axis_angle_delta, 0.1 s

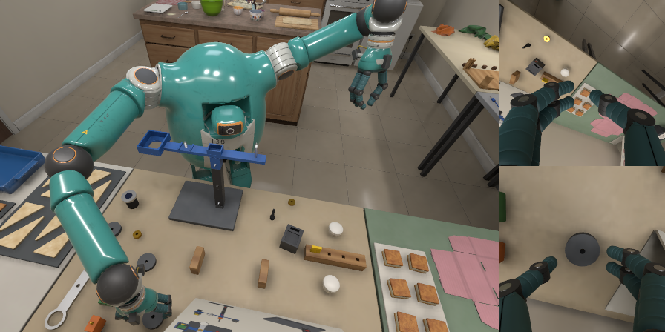R 560 -360 51, 0 0 -100, 16 99 0, 63, tips 0 -41 145, 12 40 146, -12 40 146. L 335 352 424, 21 1 -98, 0 100 1, 19, tips 0 19 145, 12 -18 147, -12 -17 146. Base. Camera 796 -199 805, -63 27 -73, 35 93 4

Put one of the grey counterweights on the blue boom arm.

right position: 0.0 0.0 -0.8; rotation: -0.67 -0.72 0.20 0.1; gripper: 6.4; thumb: 0.0 0.0 0.0; index: 0.0 0.0 0.0; middle: 0.0 0.0 0.0
left position: 0.0 0.0 0.0; thumb: 0.0 0.0 0.0; index: 0.0 0.0 0.0; middle: 0.0 0.0 0.0
base: 0.0 0.0 0.0
